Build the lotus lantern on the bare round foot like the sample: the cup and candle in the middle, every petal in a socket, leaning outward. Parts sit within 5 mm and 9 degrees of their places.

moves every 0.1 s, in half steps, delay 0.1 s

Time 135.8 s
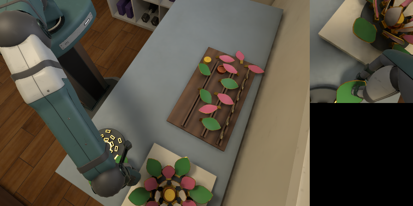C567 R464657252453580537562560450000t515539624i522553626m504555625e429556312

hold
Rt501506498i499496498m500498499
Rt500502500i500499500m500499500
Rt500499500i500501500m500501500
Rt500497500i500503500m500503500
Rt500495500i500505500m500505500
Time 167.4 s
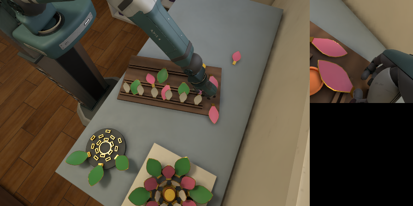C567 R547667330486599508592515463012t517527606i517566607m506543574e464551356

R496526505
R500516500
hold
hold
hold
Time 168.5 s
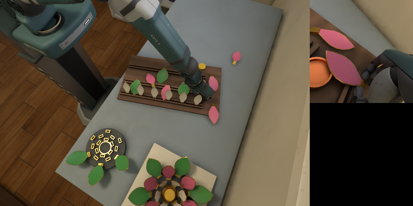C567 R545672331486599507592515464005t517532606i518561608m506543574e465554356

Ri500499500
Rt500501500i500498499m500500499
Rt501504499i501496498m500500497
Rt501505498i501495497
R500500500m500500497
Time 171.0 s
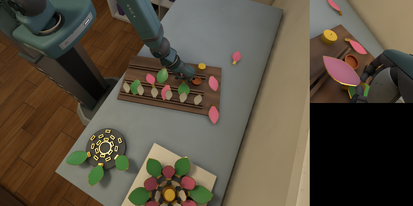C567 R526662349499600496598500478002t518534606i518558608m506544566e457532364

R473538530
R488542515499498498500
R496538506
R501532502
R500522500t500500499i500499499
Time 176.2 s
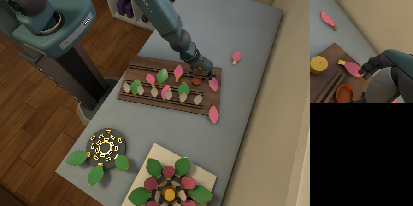C567 R546657352500600500598500478060t515511624i521586625m504585625e461537367

R499500498
hold
hold
R498518501t500502500i500499500m500499500
R498536501t500506500i500496500m500498500
R499542498t500502500i500499500m500499500
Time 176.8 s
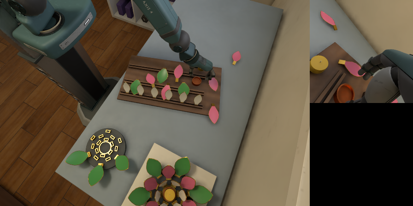C567 R546658352500600500598500478058t515511624i521583625m504583625e461538367

R499536498t500505500i500496500m500498500
R498532501t500501500i500499500
R498526501t500505500i500496500m500498500
R500516500t500498500i500499500
hold
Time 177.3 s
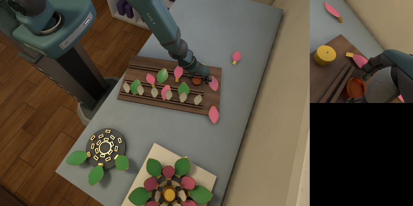C567 R545667352500600500598500478049t515516624i521580625m504581625e465544366

Ri500501500
Rt500504500i500495500m500495500
hold
Rm500495500
Rt500504500i500495500m500495500
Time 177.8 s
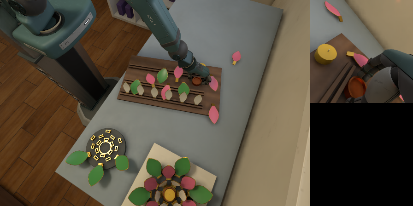C567 R545668352500600500598500478044t515517624i521576625m504577625e465545366

Rt500499500i500499500m500495500
Rm500499500
Rt500505499i500498499
Rt500508499i500497499m500500499
hold
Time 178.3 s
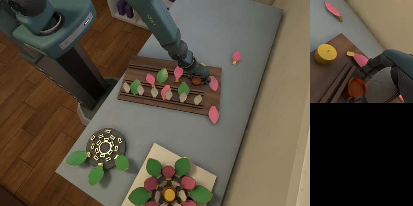C567 R545668352500600500598500478042t515517624i521574625m504574626e465545366

R500494500t500505500i500496500m500498500
R500488500m500498500
R500482500
R500476500m500498499
R500468500
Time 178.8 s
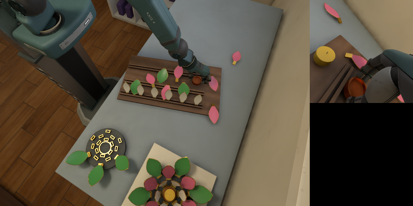C567 R545666352500600500598500478041t515518624i521573626m504574626e464544366

R500466500
R499476498
hold
hold
hold
R494472496
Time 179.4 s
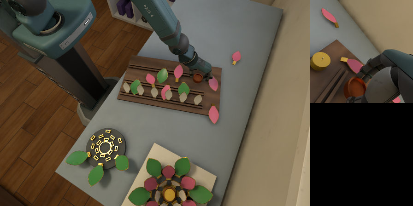C567 R545660352500600500598500478041t515518625i521573626m504574625e462539366

R485444488500502500500
R458424467500508500500
R431424445501514502500
R411436427501518502500
R400454419500520500500t501506499
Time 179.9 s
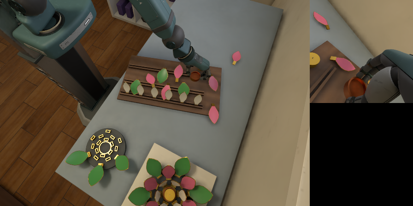C567 R537646345500600500596500473041t515518625i521573626m504574625e453527365

R393470414500524500500
R390480408501526502500
R389488406501526502500
R387492407499526503500
R385498408499528503500
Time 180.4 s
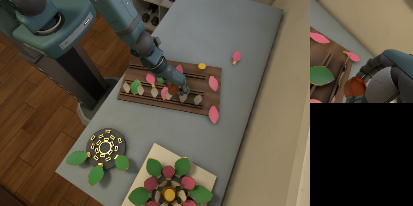C567 R510638323500600500588500453041t515518624i521573626m504574625e437514357

R385500408500530500500
R384502406500532500500
R383504407498532501500
R382506410499532503500
R380508411499532503500
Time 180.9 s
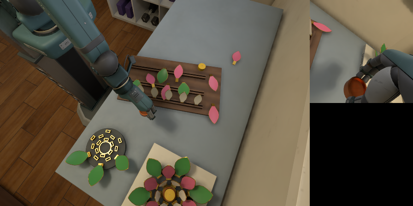C567 R482638300501600500572500431041t515518624i521573626m504574625e425510349

R378512412499534503500
R376516416500534500500
R377526417498532501500
R385538424498530501500
R413564444501522502500
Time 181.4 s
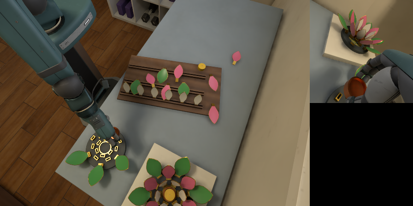C567 R452642279500600500549500413041t515518624i521573626m504574625e414511338

R444584466501514502500
R471578483498506501500
R487556493
R495528498
hold
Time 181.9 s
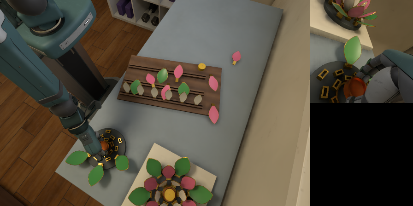C567 R440659270500600500538500408041t515518624i521573626m504574625e413523323

R498502501
hold
hold
R500508500
R498516501
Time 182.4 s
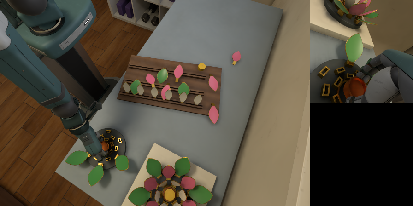C567 R439660270500600500538500408041t515518624i521573626m504574625e413524323

R500518500
R499514498
R500508500
Rt500504499i500497499m500499500
R500502500t500501500i500499500
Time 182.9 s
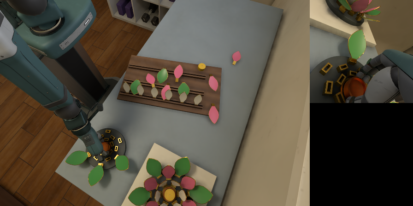C567 R439664270500600500538500408041t515518624i521573626m504574625e414527320

Rt500499500i500501500m500501500
Rt500497500i500504500m500504500
Rt500497500i500505500
hold
Rt500499500m500502500
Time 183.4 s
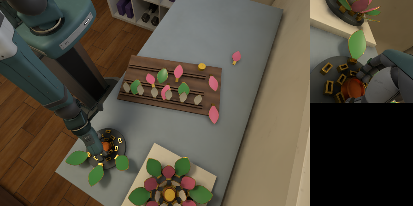C567 R439664271500600500538500408045t515515624i521575625m504576625e414527320

Rm500502500
Rm500502500
Ri500502500
Ri500502501
hold
Ri500502501
R500498500t500497500i500507500m500503500
R500480500i500508500
R501456502t500501500i500503499m500499500
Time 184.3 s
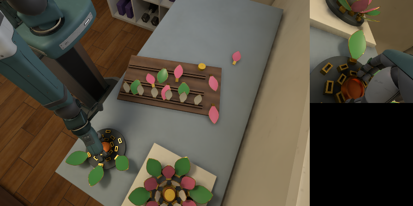C567 R439663271500600500538500408052t515513624i521581626m504580625e414527321

R508430507500498500500t500502500i500497499m500498500
R522416516500494500500t500502500
R556422539500484500500i500497500
R586440562501476502500
R602460576503470501500
